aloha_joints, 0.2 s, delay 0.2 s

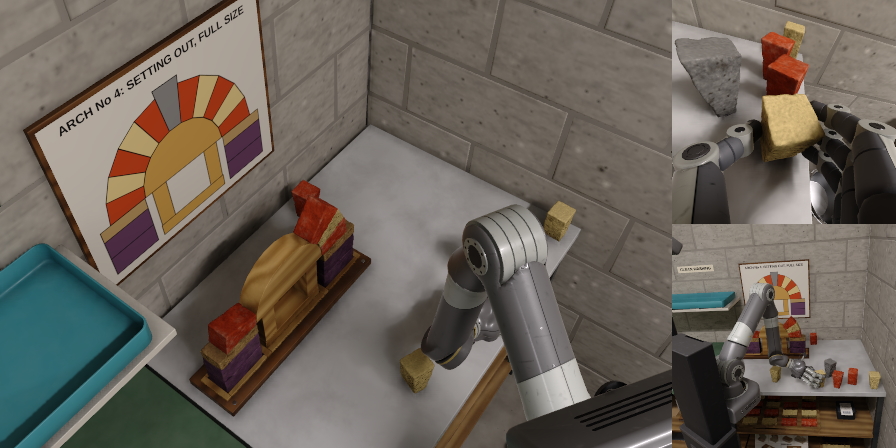R joints -1 42 1 135 -133 72 -125, 521 -205 63, 40 -79 -47, -84 -52 17, 50, tips 0 -38 175, 30 35 178, 0 35 178, -30 35 178. Torso joints 734. Base. Camera -118 476 1376, 59 -25 -77, -40 -92 -1
[-0.021, 0.725, 0.018, 2.352, -2.316, 1.255, -2.183, 0.33, 0.000, -0.038, 0.175, 0.030, 0.035, 0.178, 0.000, 0.035, 0.178, -0.030, 0.035, 0.178, 0.734, 0.000, 0.000, 0.000]

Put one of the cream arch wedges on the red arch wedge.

[0.012, 0.561, 0.089, 2.387, -2.187, 1.173, -2.136, 0.23, 0.000, -0.016, 0.170, 0.030, 0.023, 0.176, 0.000, 0.023, 0.176, -0.030, 0.023, 0.176, 0.734, 0.000, 0.000, 0.000]
